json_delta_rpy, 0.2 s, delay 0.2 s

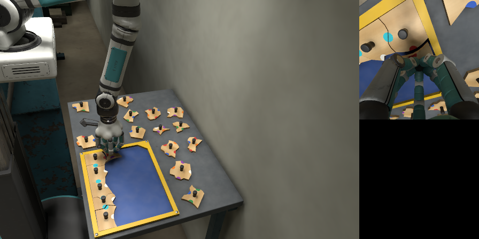R 312 -83 893, 0 0 -100, 98 21 0, 10, tips 0 -13 146, 12 -4 146, 8 11 145, -8 11 146, -12 -4 146. Base. Camera 219 -977 1751, 31 73 -62, 94 -32 9

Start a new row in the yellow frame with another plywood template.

{"arm": {"position": {"x": -1.0, "y": 0.7, "z": -3.8}, "grip": 0.00}}
